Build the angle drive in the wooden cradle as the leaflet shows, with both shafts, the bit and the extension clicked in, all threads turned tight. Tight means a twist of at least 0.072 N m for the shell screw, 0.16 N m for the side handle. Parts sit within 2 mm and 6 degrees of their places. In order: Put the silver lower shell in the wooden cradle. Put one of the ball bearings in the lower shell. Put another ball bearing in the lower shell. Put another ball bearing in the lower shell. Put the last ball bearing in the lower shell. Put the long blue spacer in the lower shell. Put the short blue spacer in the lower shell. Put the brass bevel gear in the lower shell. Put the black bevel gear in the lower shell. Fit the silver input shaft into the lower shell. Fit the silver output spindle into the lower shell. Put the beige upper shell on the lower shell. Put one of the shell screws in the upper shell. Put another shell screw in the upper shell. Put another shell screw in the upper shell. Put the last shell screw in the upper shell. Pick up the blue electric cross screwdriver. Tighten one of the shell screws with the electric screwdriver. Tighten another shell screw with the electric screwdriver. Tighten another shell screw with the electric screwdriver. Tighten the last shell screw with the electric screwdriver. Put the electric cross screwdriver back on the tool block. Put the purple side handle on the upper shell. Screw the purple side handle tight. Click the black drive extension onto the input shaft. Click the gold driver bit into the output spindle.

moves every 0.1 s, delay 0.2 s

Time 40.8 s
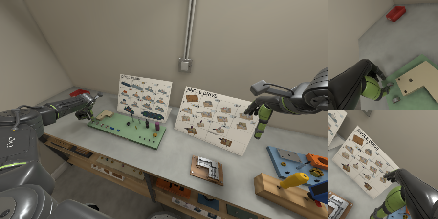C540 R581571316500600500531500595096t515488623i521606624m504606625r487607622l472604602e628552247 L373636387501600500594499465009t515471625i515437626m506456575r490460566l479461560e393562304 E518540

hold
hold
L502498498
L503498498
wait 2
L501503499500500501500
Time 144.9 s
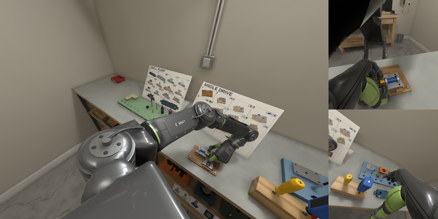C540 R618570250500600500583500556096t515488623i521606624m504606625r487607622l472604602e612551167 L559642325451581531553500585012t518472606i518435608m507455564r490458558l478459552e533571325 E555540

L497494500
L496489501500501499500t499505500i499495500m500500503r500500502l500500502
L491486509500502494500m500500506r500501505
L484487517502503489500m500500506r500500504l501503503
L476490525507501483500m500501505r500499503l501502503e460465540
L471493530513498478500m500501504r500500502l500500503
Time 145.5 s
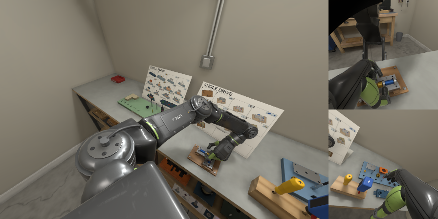C540 R618570250500600500583500556096t515488623i521606624m504606625r487607622l472604602e612551167 L557638327456584532555496584019t517476606i517430608m507455569r490459561l478459554e530567330 E555540

L470495531516492475500r500500502l500500503
L472496528516488474500
L474494527516484473500r500501501
L477492524515482473500r500501501l501500501
L481491521513480473500
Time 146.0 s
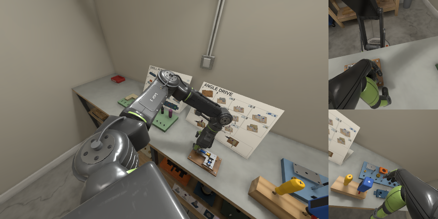C540 R618570250500600500583500556096t515488623i521606624m504606625r487607622l472604602e612551167 L545636343488585552534455582019t517477606i517430608m507456574r490459564l478461559e502551350 E555540

L483490520511479474500r500501501e436505505
L485488519510478474500
L487486517510478474500
L490484514510477474500
L491484513509476475500
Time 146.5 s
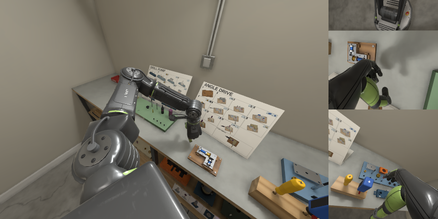C540 R618570250500600500583500556096t515488623i521606624m504606625r487607622l472604602e613551167 L536630355504573568475435572019t517477606i517430608m507456574r490460566l479461560e467550355 E555540

L491484513509476475500
L491483513509476475500
L492482513509477474500
L492483513509477474500
L490483514510477473500
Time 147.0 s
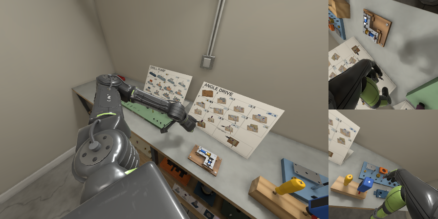C540 R618570250500600500583500556096t515488623i521606624m504606625r487607622l472604602e613551167 L532621363503560580422451539019t517477606i517430608m507456574r490460566l479461560e444555350 E555540

L489484515511479473500
L488485517512480472500
L485486518513481472500
L481489522515483471500
L477492526517486471500
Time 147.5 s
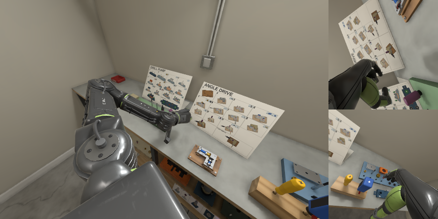C540 R618570250500600500583500556096t515488623i521606624m504606625r487607622l472604602e613551167 L525612373495544590400500494019t517477606i517430608m507456574r490460566l479461560e436558346 E555540

L470497531519492472500
L463502536520499474500
L457508540516507481500
L454512541510514490500
L454514541502517501500
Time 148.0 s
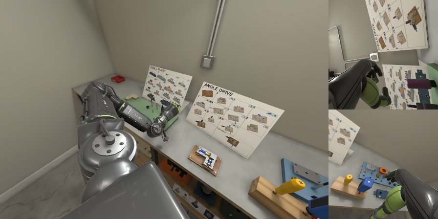C540 R618570250500600500583500556096t515488623i521606624m504606625r487607622l472604602e613551167 L511611389499519598412546490019t517477606i517430608m507456574r490460566l479461560e433560344 E555540

L456516539494516509500
L457516539486511515500
L459518538481505520500
L461519537480499522500
L463521535480494522500
